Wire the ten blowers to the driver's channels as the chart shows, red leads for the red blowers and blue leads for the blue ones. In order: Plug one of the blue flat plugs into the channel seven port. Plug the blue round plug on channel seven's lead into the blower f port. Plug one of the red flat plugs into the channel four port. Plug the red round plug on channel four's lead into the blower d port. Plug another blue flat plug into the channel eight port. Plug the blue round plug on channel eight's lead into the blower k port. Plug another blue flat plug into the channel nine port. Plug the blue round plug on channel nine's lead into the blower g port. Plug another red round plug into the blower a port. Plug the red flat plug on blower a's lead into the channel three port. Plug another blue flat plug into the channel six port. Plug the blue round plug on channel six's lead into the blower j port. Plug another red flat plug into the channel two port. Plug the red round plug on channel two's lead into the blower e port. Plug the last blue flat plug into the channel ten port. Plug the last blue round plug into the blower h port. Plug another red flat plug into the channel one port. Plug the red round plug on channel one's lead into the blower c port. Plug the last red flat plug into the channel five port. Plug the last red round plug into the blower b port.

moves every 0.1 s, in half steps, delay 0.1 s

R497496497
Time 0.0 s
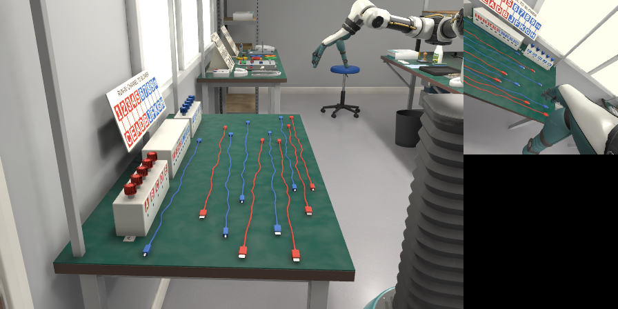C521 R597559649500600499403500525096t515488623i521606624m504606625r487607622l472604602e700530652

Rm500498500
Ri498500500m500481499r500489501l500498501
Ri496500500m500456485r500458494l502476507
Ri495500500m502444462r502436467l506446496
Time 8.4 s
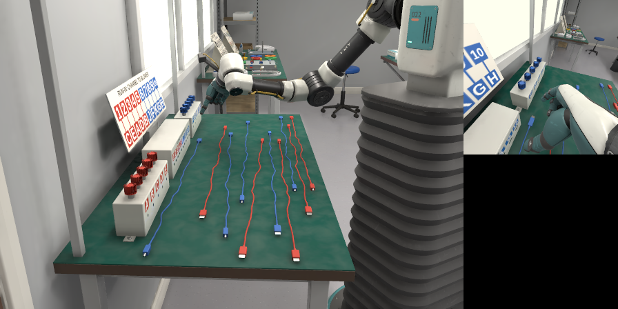C521 R477592614450587504508500600056t515498624i516595625m506544574r490540567l479539559e576572600

R504556495t500513500i500486500
R504554495t500513500i500488500
R503542497502498501500t500512500i500488500
R503532497t500510500i500488500
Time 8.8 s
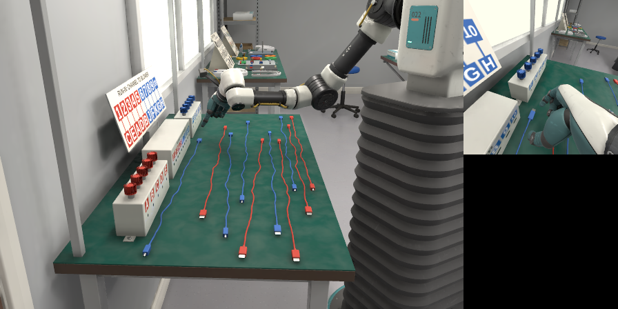C521 R477604614450587503507500600033t515513624i516579625m506544574r490540567l479539559e579575598

R501514498t500509500i500488500
Rt500509500i500489500
Rt500510500
Rt500510500i500495500
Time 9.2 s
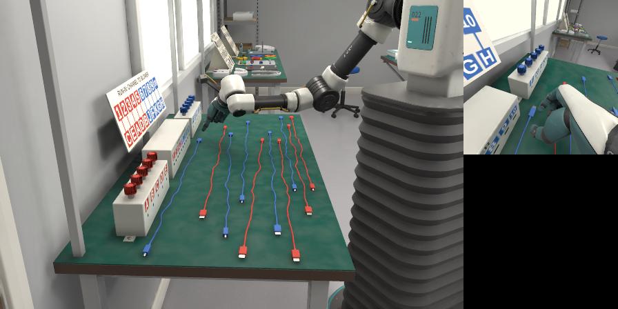C521 R477608614450587503506500600015t515524625i516565626m506543574r490540567l479539559e580576597

Rt500501499i500497499r500500499
Rt501505498i501492498m500500498r500500498l500500499
R501498498t500501500i500499500m501500500r500500499l500501500
R490508499t500506499i500496499m500500499r500500499l500500499
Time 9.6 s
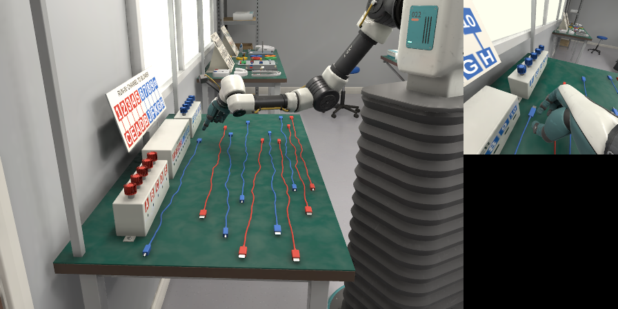C521 R477608613450587503506500600005t515531623i516558624m506544573r490540566l479539559e580576597

R477520499t500508498i500495498m500500497r500500497l500500497
R466532500t500499500i500501500m500500501r500500501l500500501
R460542501t500501500i500499500m500500501r501500500l500500501
R467544499t500496502i499505502m500500503r500500502
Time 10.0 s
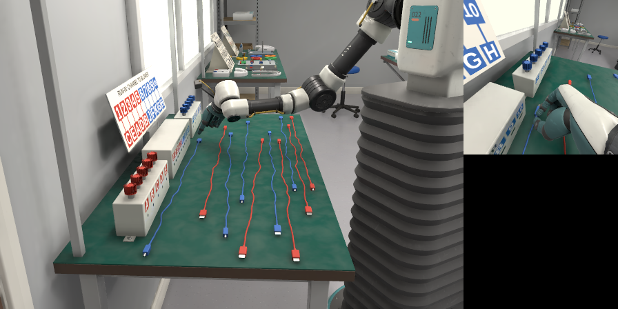C521 R471614614450587503506500600000t515535623i516556624m506543573r490540565l478539558e576575593

R481540497t500503500i500499500m500500499r500500499l501500499
R494528498t500497501i500504501m500500501r500500501l500500501
R500516500t500499501i500502501
R503504500r500500501l500500501
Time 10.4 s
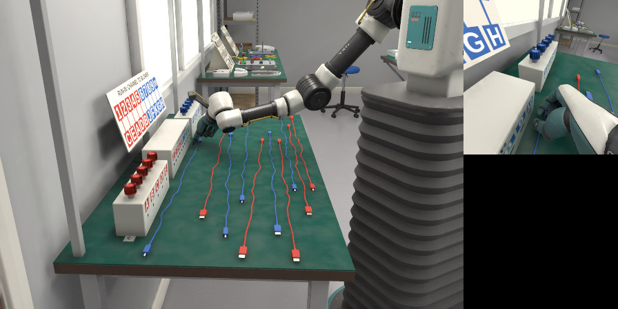C521 R467622614450587503506500600002t515534624i516559625m506543574r490540566l479539559e570572587

R506498499498500499500
R510496498
R517496498
R530496499
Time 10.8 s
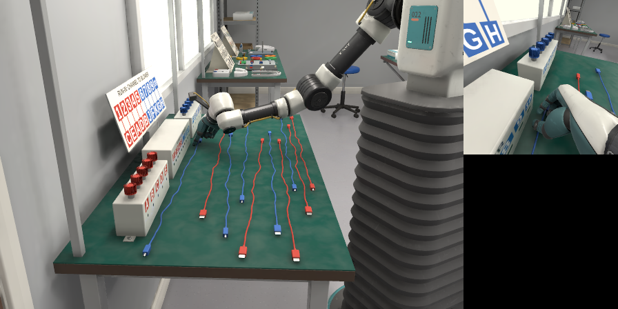C521 R468623614451587503506500600003t515533625i516560626m506543574r490540566l479539560e571572587

R538496498
R538496498
R531496497
hold
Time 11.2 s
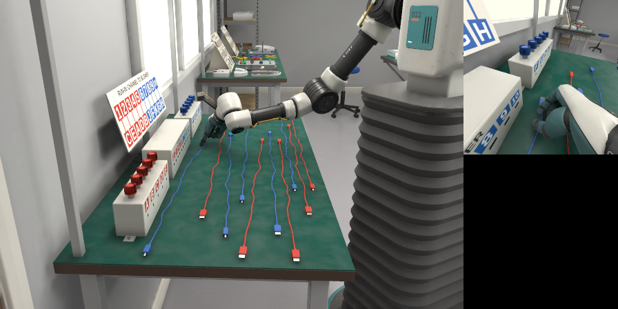C521 R475623613451587503506500600003t516533625i516560626m506543574r490540566l479539560e577576591

R506496499
hold
hold
hold
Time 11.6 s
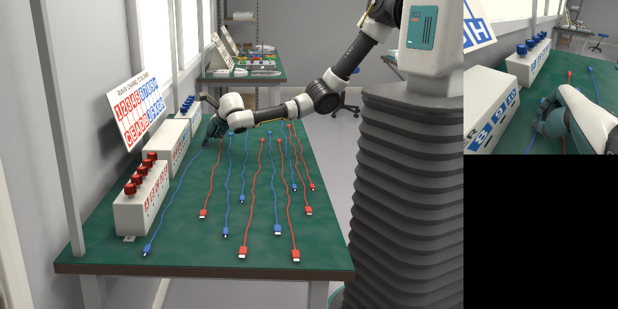C521 R476623613451587503506500600003t516533625i516560626m506543574r490540566l479539560e579577592

hold
R501486498
R501472498
R503452500500498500500
R502442501501492496500t499496500i499505500
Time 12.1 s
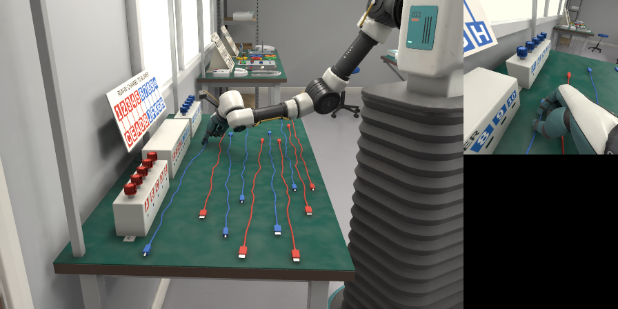C521 R476620613451587503506500600003t515533625i516560626m506543574r490540566l479539560e579577592

R502444501500482487500t500495500i499506500
R500454503500474482500
R501470506501470480500
R501480506502470478500
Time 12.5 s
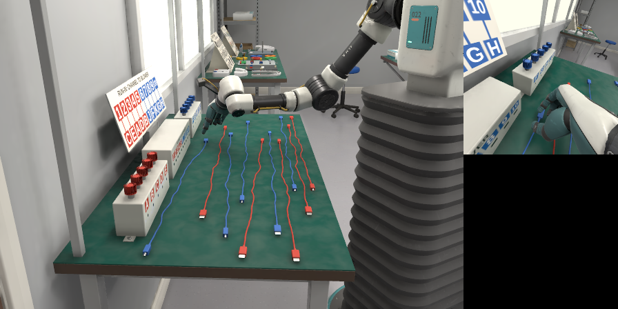C521 R477610614458591498495500600010t515529625i515565626m506544575r490540566l479539560e579575598

R500488503504470480500
R499490502504468480500
R500492503507468480500
R500494503507470480500
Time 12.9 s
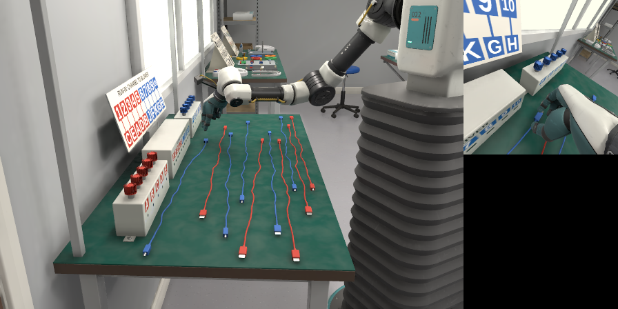C521 R477608615473596492472500596011t515528625i515566626m506544575r490540566l479539560e577572603

R500496503508470481500
R500494503511468481500
R502496501513468482500
R502496501513470482500
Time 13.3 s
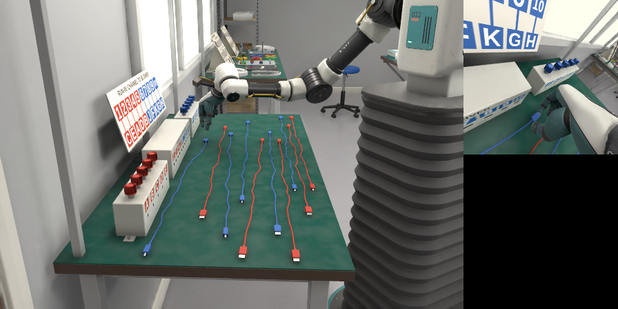C521 R477608615490599494451500587011t515528625i515566626m506544575r490540566l479539560e575570604

R502496501513470482500
R503494500513470485500
R503496500514468486500
R503496500516468484500
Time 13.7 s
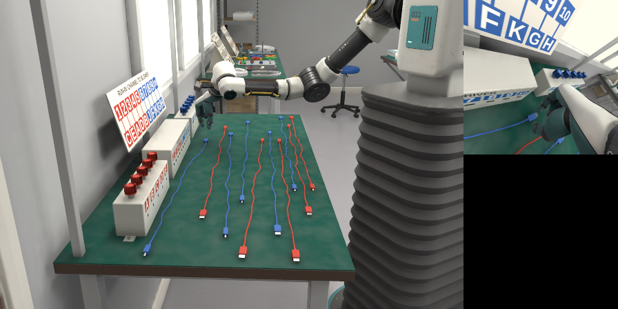C521 R477607616503600503432500574011t515528625i515566626m506544575r490540566l479539560e574569604

R503496500517470486500
R503496500517470488500
R503496500517468488500
R504496498519468490500
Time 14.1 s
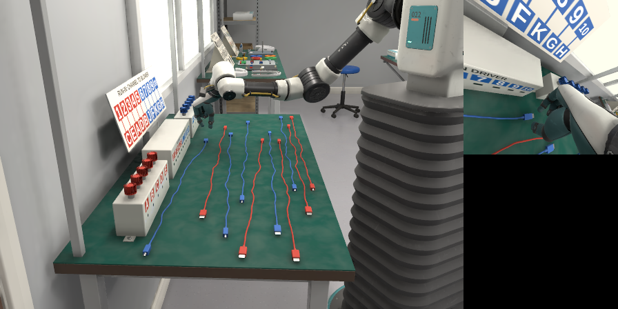C521 R478607617512598517417500556011t515528625i515566626m506544575r490540566l479539560e573569603

R504498498520470491500
R504498498519470493500
R506496499519470493500
R506496499521470494500
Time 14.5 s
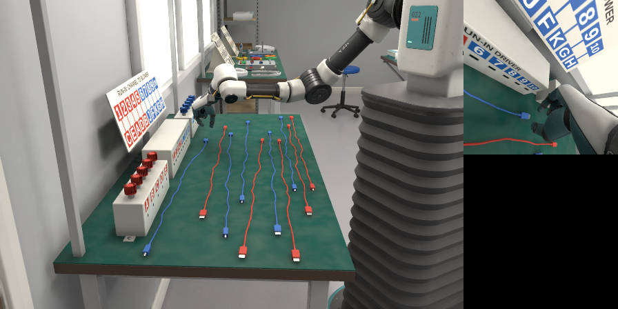C521 R478607618513593533407500535011t515528625i515566626m506544575r490540566l479539560e575570602

R506498499519472495500
R506498499515474497500
R504496498513480497500
R503496500510486501500
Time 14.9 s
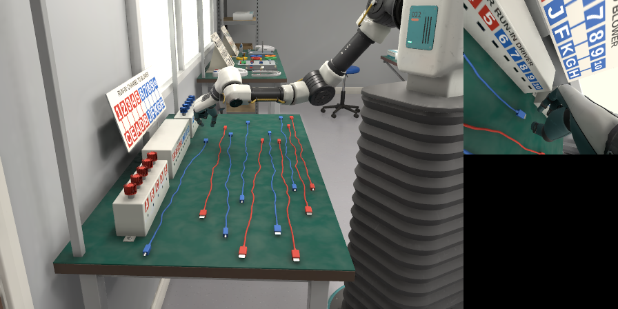C521 R479607618508587548401500515011t515528625i515566626m506544575r490540566l479539560e578572603

R503496500506492499500
hold
hold
hold
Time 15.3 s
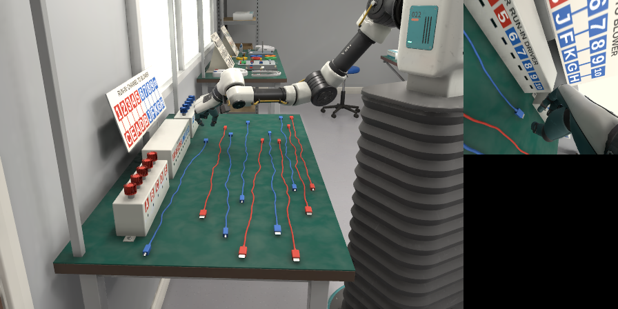C521 R479607619505585553400501508011t515528625i515566626m506544575r490540566l479539560e580573604

R496512499500496503500t500498500i500502500
R492528501500490503500
R492544501500488500500
R493550499500488500500
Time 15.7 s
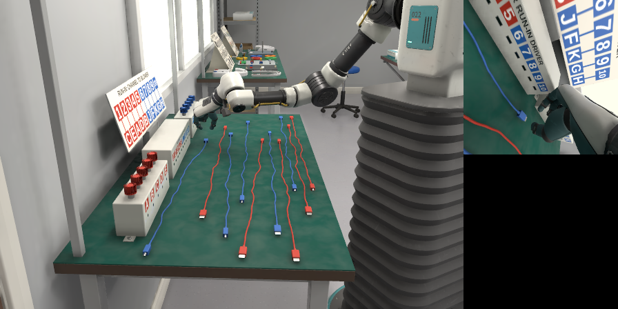C521 R477612619502585553400500504013t515527625i515567626m506544575r490540566l479539560e580573604

R497548497
R500538500
R501524498
R501514498
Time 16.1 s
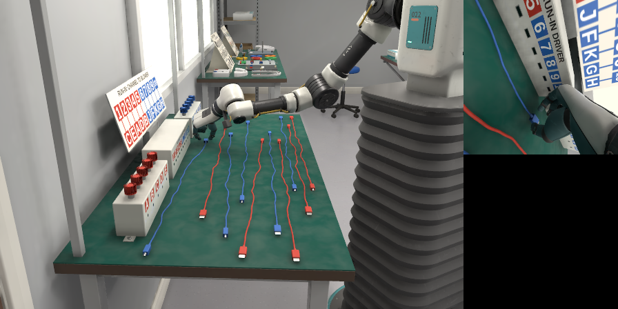C521 R476622619500585553400500500014t515526625i515567626m506544575r490540566l479539560e580574601

R501504498
R503498500
hold
hold
R503500500t500500499
R503502500
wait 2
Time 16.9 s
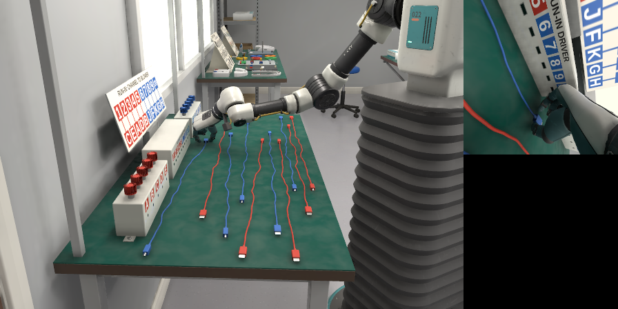C521 R476623619499585553400499500014t515526624i515567626m506544575r490540566l479539560e580575600

Ri500500499
hold
Rt500500501
Rt501502500i501496500m500500499
R503498500t501507499i501491499m500500497r500500498l500500498
R502498501t502512497i502487497r500500497l501500497
Rt502512497i502486496m500500497
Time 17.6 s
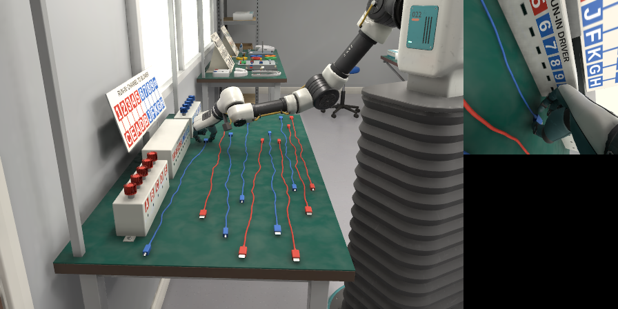C521 R476623619500585553400500500008t515530623i516564625m507544573r490540565l479539559e580575600

Rt501510497m500500497r500500497l501501497
Rm500500497r500500497
Rm500500497l500500498
Rt500504499i500495499m500500497r500500497l500500498
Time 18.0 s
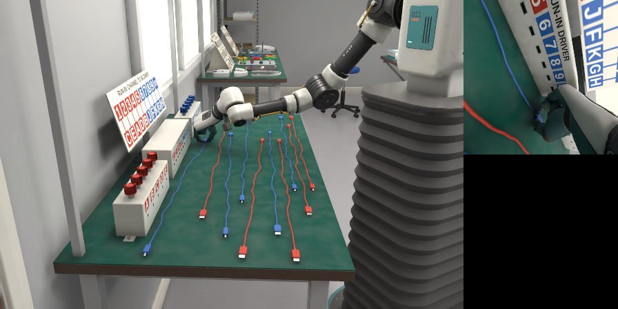C521 R476623619500585553400500500003t515534623i516560624m507544569r490540561l479540555e580575600

R501496498t500502500i500497500m500500497l500500498
R501488498t501506498i501493498m500500497r500501497l500501498
R501478498t501505499i501495499m500500497l500501498
R501458498502498501500t501507498i501494498
R503444497500496500500m500501498r499501498
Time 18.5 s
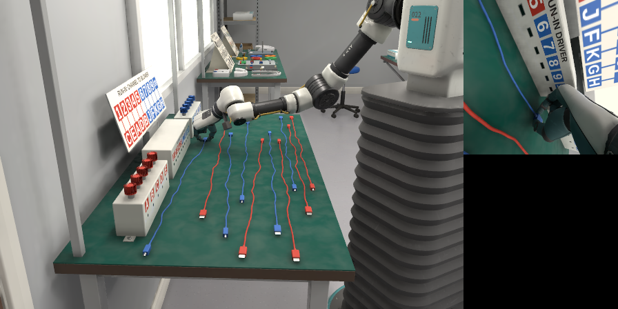C521 R476621619500585553400500500004t515533623i516560624m507544565r491541558l479541552e580575600

R505436488500486500500l500501499
R505440481500474500500
R505454475500466500500
R506470474500464500500t501508498i501493498r500502499
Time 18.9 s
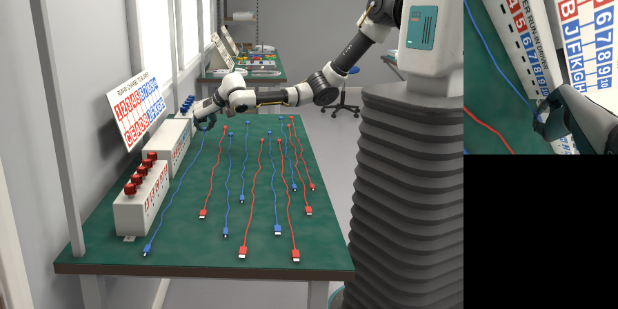C521 R476610617494585553401499489004t515533623i516560624m507545563r490542556l478542551e582573607

R506482474500464500500t501507498i501494498
R505488473500464500500
R503494474500464500500
R503496474500464500500
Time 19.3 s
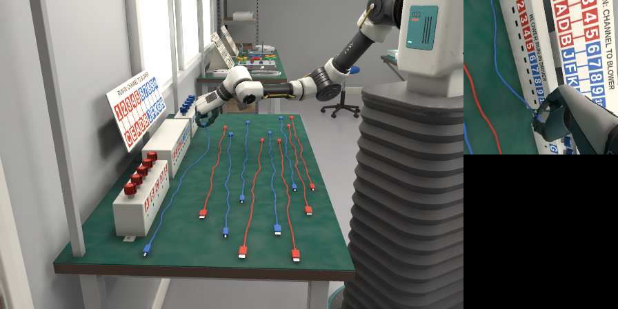C521 R477606611480584550407500463004t515533623i516560624m507545563r490543556l478542551e586571615

R505496475500464500500
R505496475500464500500
R505498475500464500500
R503496474500464500500
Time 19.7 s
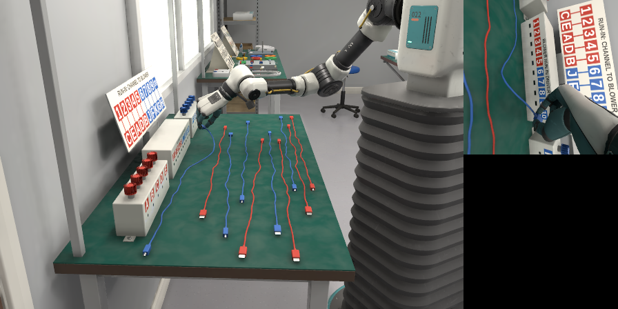C521 R477606606467584543420500440004t515533623i516560624m507545563r490543556l478542551e588568620

R503496474500464500500
R503496474500464500500
R505496475500464500500
R502496476500464500500
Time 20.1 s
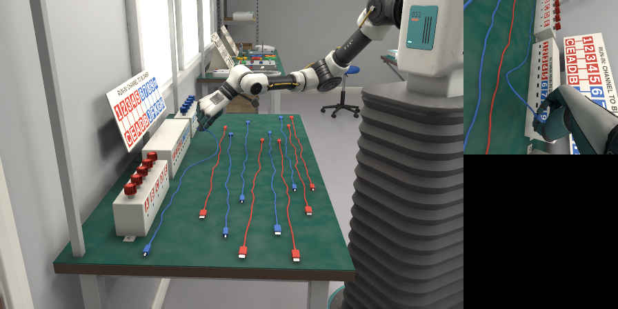C521 R477606600457584533439500421004t515533623i516560624m507545563r490543556l478542551e588564624

R502498476500464497500t501509498i501491498
R502498476501462498500t501507499i501494499
R502498476500462500500t501509498i501491498
R499502476500464500500t501508498i501492497
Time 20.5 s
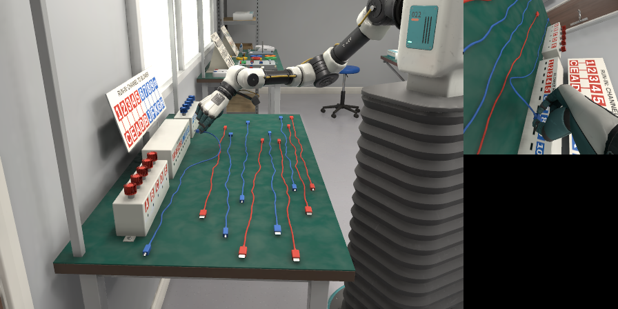C521 R477606595450584521462501407004t515533623i516560625m507545563r490543556l478542551e585561627

R495506478500464500500
R492512478500466500500t501506498i501493498
R484520482500472500500
R479528488500480500500
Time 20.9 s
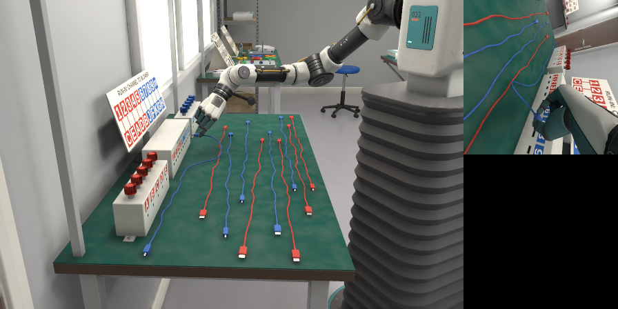C521 R475608590446584507488501401004t515533624i516560625m507545563r490543556l478542551e580560623

R480528493t501508498i501492498
R484520497
R493508499500500500500
R500500500
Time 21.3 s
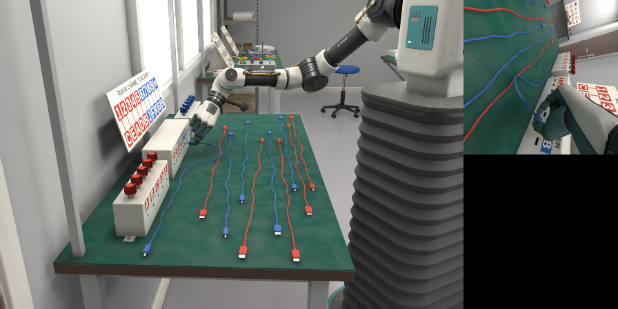C521 R471614588446584502497501400004t515533624i516560625m507545563r490543556l478542551e574563615

Rt500509498i501491497
hold
hold
hold
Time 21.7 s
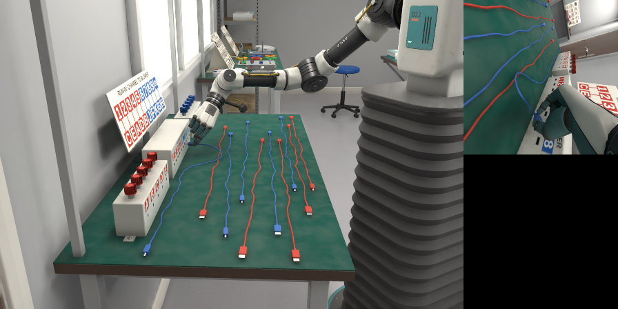C521 R471614588446584502497500400004t515533624i516560625m507545563r490543556l478542551e574563614

R501494498496500499500
R500494500493500496500
R500494500493500496500
R500496500
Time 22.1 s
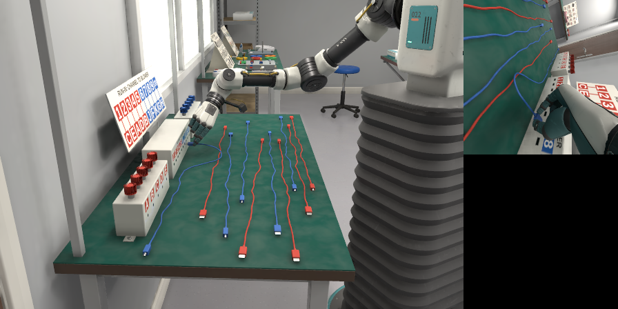C521 R470614588447585500497498400004t515533624i516560625m507545563r490543556l478542551e573562614

R498496499500500500500
R496496499
R493496499503498500500
R493494499506496499500
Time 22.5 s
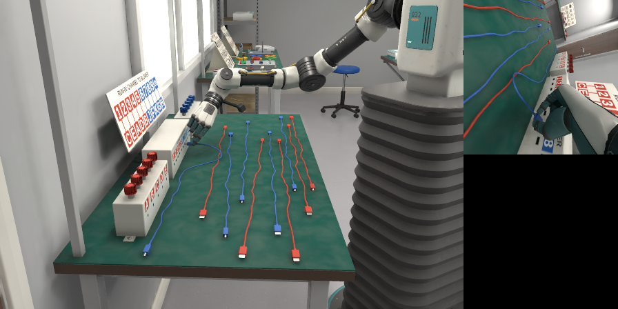C521 R470614588448585499497496400004t515533624i516560625m507545563r490543556l478542551e572562614

Rt502511496i502489496
R496496499t501514496i502487496
Rt501516495i503485495
R497496500t501518494i503483494
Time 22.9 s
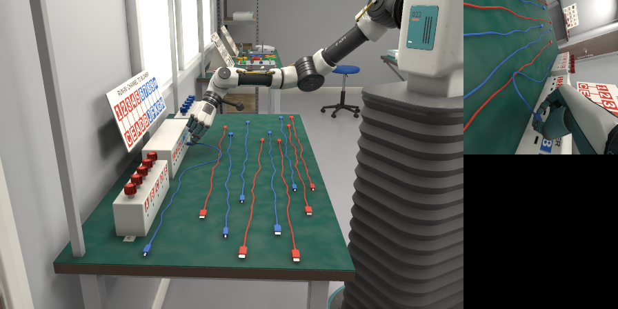C521 R469614588448586500499499400003t516534624i516559625m507545563r490543556l478542551e570561612

R497496500502500501500t501523491i504477490
R494496501504498501500t502528487i505472486
R492494501506496502500t502529487i505471486
R489494504504494501500t502529487
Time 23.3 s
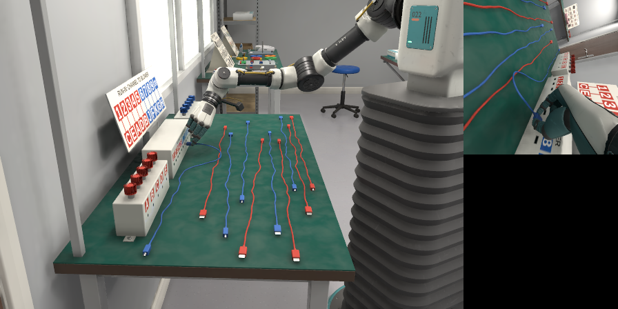C521 R469614588448586500499500400002t517535624i516559625m507545563r490543556l478542551e570561611

R486496504504492501500
R483496504502492501500
R482496503502494501500
R484498500502500501500t500529487i506470485
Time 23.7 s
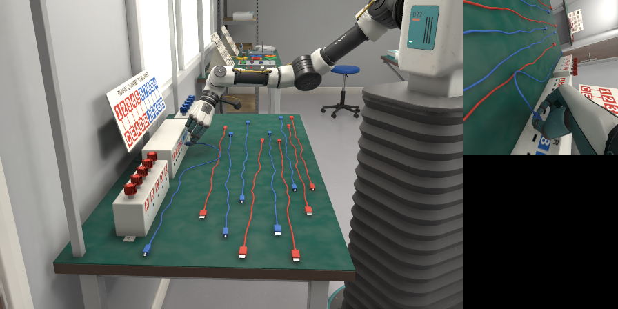C521 R468614589448586499505502400002t518535624i516559625m507545563r490543556l478542551e567560609

R490498497
R493498499500504503500t496528487
R496496499
hold
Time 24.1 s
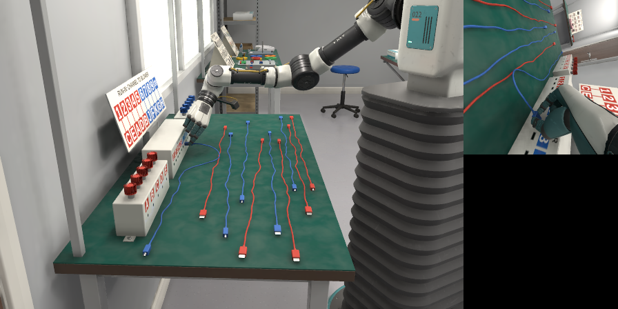C521 R466614589448586499505502400001t520536623i516560625m507545563r490543556l478542551e565559608

hold
R501496498500500500500t495525489i505472487
R507496498t496517494i504481493
Rt499506498i501493498
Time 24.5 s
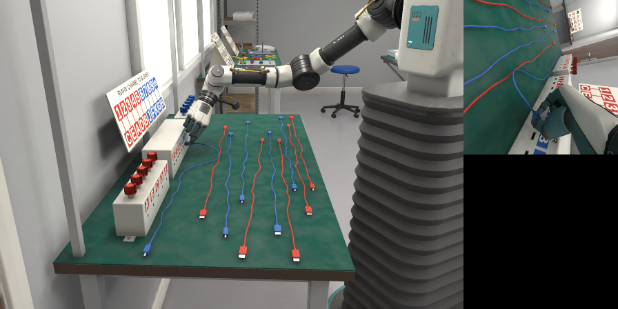C521 R466614589448585499504502400001t519536623i516560625m507545563r490543556l478542551e566560608

Rt501499500i499501500
Rt501497500i499503500
Ri499502500
hold
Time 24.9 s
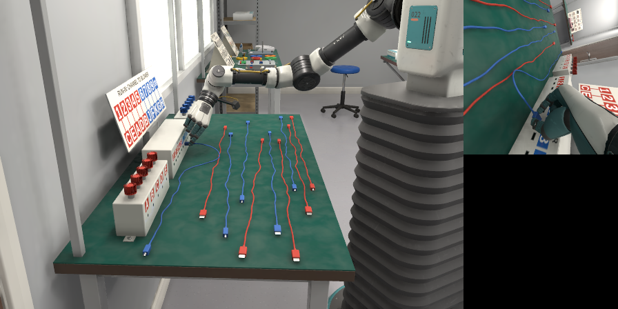C521 R466614589448585499504502400005t520533624i516562626m507545563r490543556l478542551e567560609

hold
hold
R506484499
R511470499
R516456500501506498500t499499500m500500501r500499501l500500501
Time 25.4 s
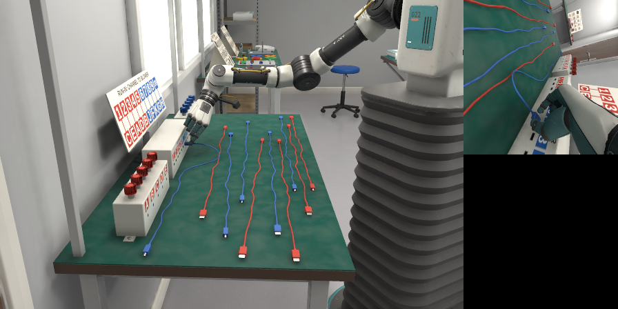C521 R467612589448585499504502400007t520532624i515563626m507545563r490543556l478542551e567560609

R518450500501514496500t495501501i500497500m499499511r500497511l501497509
R516456500499524492500t496502500i501495499r500497510l501497508
R512468502498530490500t497502501i501497500
R509478502498534490500t499503499i501495499
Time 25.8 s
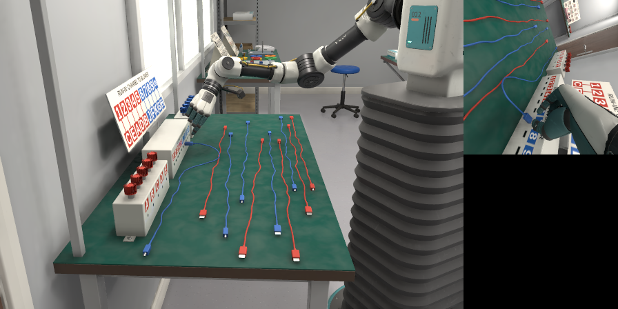C521 R470604589452588506492502400003t516533624i516560625m506543573r490540565l479539559e571559616

R505484504499538489500t499500500i499501500m500500501l500500501
R502490504497538487500i499501500
R502494504496538489500
R502494504495536491500
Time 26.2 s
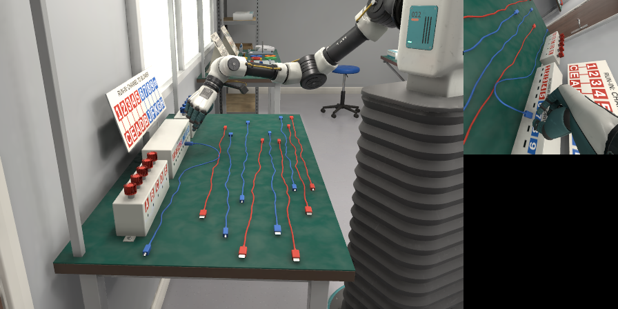C521 R471602591463592516466502406002t515534624i516559625m506544574r490540566l479539560e574560617

R503496503495538491500
R502496504493538489500
R502496504493536489500
R501494506492536491500
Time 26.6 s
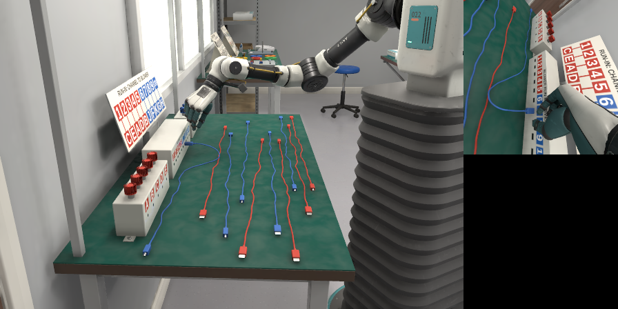C521 R471602592475595520441502419003t515534624i516560625m506544574r490540566l479539560e574563615

R501494506494538492500
R502494507492538494500
R503496505491536492500
R503496505490536494500
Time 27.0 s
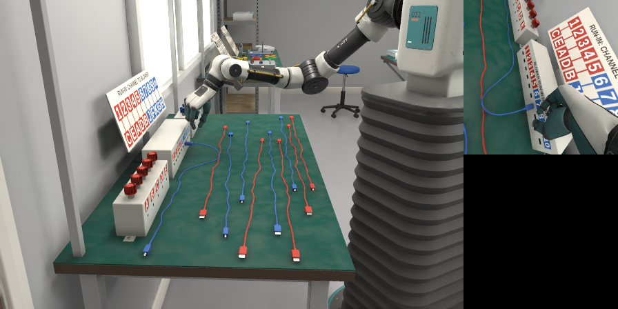C521 R472601594487597519422501438003t515534624i516560625m506544574r490540566l479539560e574564613

R502496507491538495500
R502496507491538495500
R502494507488536495500
R504494508488536495500
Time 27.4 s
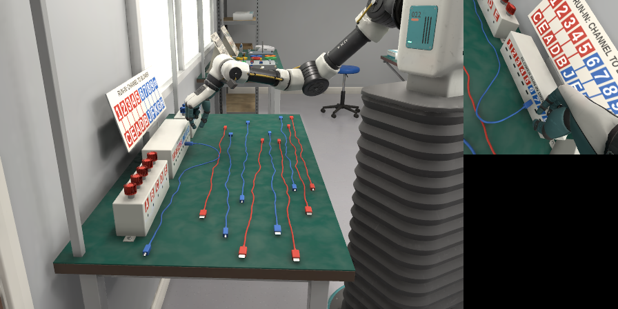C521 R472601595496599514408501462003t515534624i516560625m506544574r490540566l479539560e574565611

R504496508490538497500
R504496508488538498500
R505496507488536498500
R505496507489536501500
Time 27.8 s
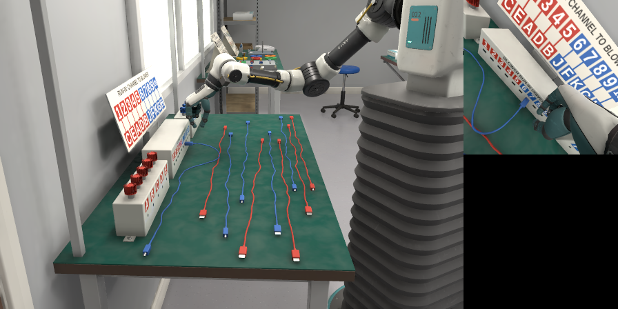C521 R472601597501600505401501488003t515534624i516560625m506544574r490540566l479539560e575566610

R505496507489538501500
R504496508489536501500
R504496508489536501500
R506496508489538504500
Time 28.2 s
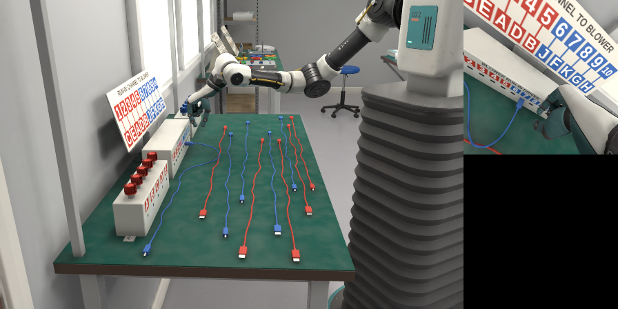C521 R473601598501600496401501515003t515534624i516560625m506544574r490540566l479539560e575567610

R506496508489538504500
R506496508489536504500
R505494507491536505500
R505494507489538507500
